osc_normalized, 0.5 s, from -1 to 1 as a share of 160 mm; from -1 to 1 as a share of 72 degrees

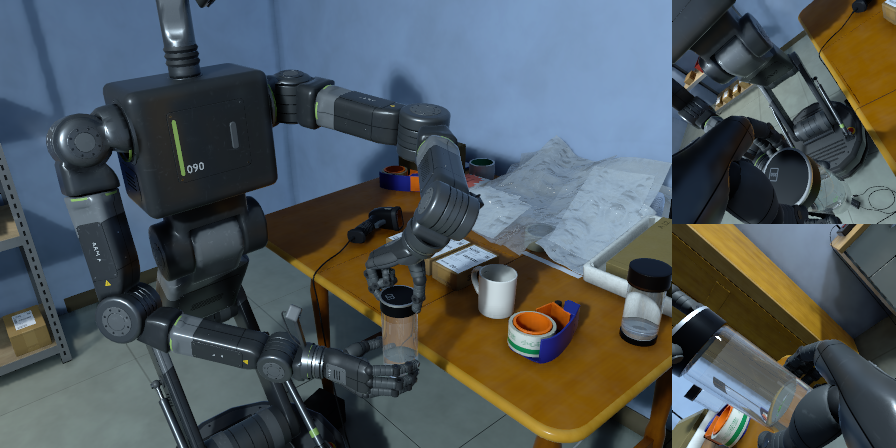R 462 135 76, 21 98 -5, 98 -21 0, 67, tips 15 6 124, 21 88 125, 4 89 125, -12 89 122, -27 83 111. L 461 135 196, 0 -1 -100, 98 17 0, 58, tips 14 -9 124, 23 -82 125, 5 -82 125, -10 -43 56, -22 -42 51. Camera 1086 -403 725, -75 51 -42, 58 81 -7

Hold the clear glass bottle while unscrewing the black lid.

[0.035, 0.166, -0.003, 0.000, 0.000, 0.000, -0.03, 0.000, 0.040, 0.000, 0.000, -0.052, 0.000, 0.000, -0.051, 0.000, 0.000, -0.051, 0.000, -0.001, 0.031, -0.002, 0.001, 0.003, -0.001, 0.000, 0.000, 0.000, 0.11, 0.000, 0.000, 0.000, 0.000, 0.000, 0.000, 0.000, 0.000, 0.000, 0.000, 0.000, 0.000, 0.000, 0.000, 0.000]
